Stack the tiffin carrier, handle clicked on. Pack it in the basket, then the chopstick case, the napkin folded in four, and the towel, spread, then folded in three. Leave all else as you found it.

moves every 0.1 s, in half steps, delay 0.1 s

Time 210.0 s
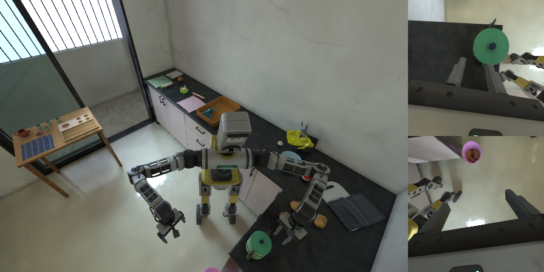C546 R467733318513599489435500424110e413697377 L599737312471591472441507581040e659697383

L596494489488434500500
L601494487488432500500
L598496491490432503500
L598496495490432503500
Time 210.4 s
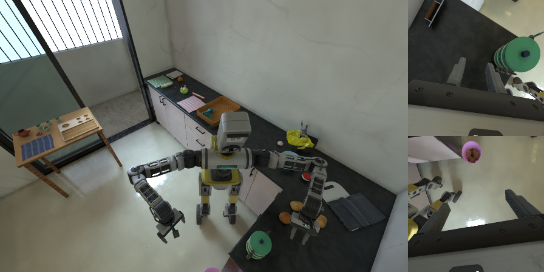C546 R467733318513599489435500424110e413697377 L622735309493587452407512535040e663701397

L594494503490434501500
L592492508490434501500
L591494512488432500500
L591496514488432500500
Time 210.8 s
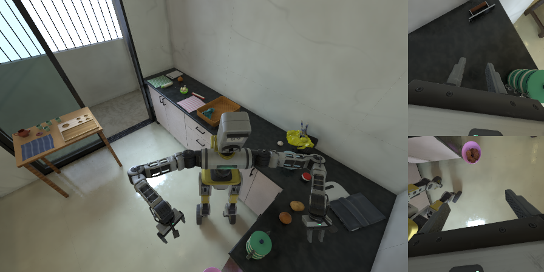C546 R467733318513599489435500424110e413697377 L640734310514584448401511491040e664702402

L591494512490432501500
L592494508490432501500
L592494506490434501500
L592494508490434501500
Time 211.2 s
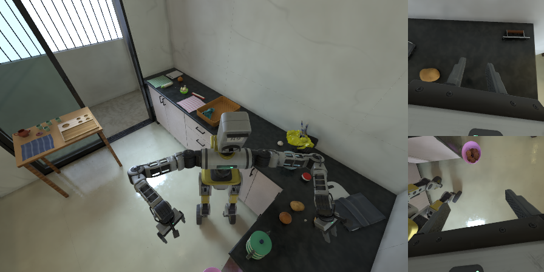C546 R467733318513599489435500424110e413697377 L661733312539580455419507442040e664703403

L582494509490440501500
L568496507490450501500
L548498504494466499500e496492487
L530498504496478499500e495490489
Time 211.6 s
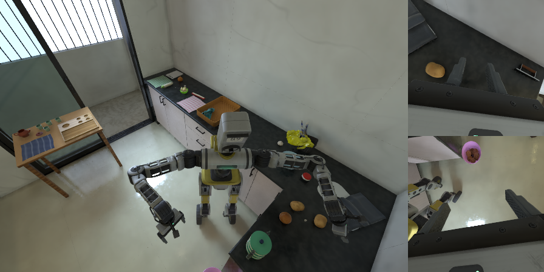C546 R467733318513599489435500424110e413697377 L678732314556578470452501412040e664702399

R500500500 L514498502
L504500501500496500500
hold
hold
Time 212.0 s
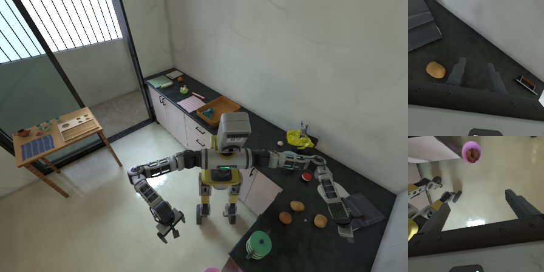C546 R467733318513599489435500424110e413697377 L683732314559577475461500408040e663701398

hold
B503500492
B507500477
L497500496 B511500461
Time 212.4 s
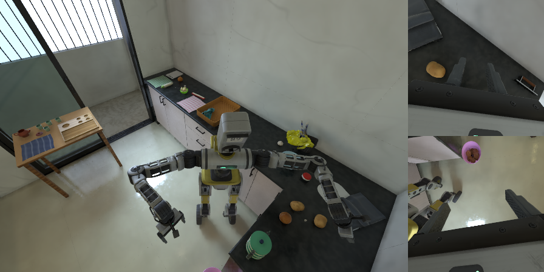C546 R465733319513599489434500425110e411697379 L681732311558577474460500408040e663701393

R496502499 L497500496500502500500 B515499449
L498500498 B519499439
B520499433
L498500498 B520499431
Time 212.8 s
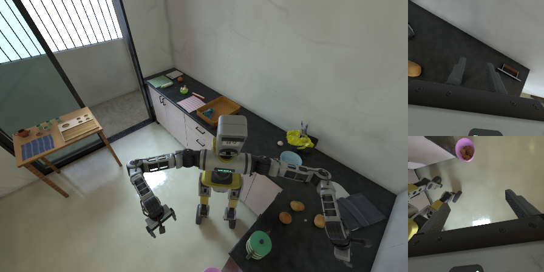C546 R448733325511599487422500437110e405697394 L660732281553577464444499417040e655701363

B520498433
B518499440
B515499450
L502500502 B511500463
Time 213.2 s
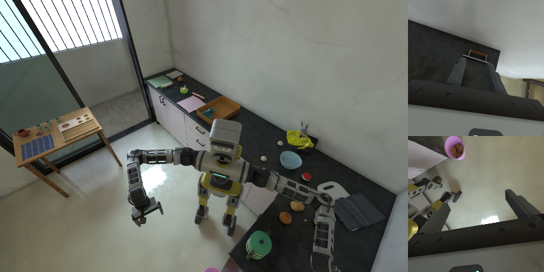C546 R431733334509598485412500452110e402697407 L632732254546577456431500428040e644701339

B506500478
R502500500 L504500503
R502498498 L506500503
hold
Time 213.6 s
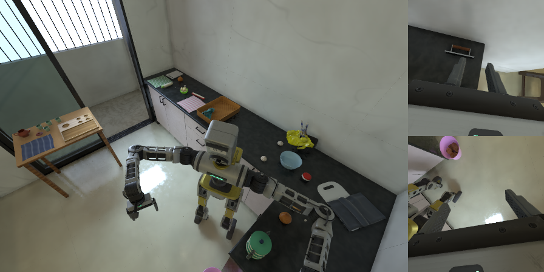C546 R425734339508598484409500458110e401697414 L619732244542577453426500433040e637701328

hold
hold
hold
hold
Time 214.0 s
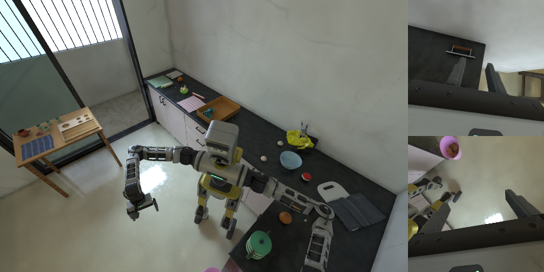C546 R425733338507599485409500458110e401697414 L620732245542577453426500433040e638701329

L510520497500500500540
L523542495500500500540
L538568491502500502540
L546586488502500502530
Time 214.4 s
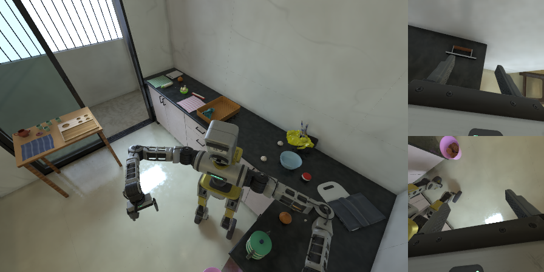C546 R425733338507599484409500458110e401697414 L623738244542577453426499433081e639702330

L550596487502498500500
L552598487502498502500
L554600487502500502500
L554600487502500502500
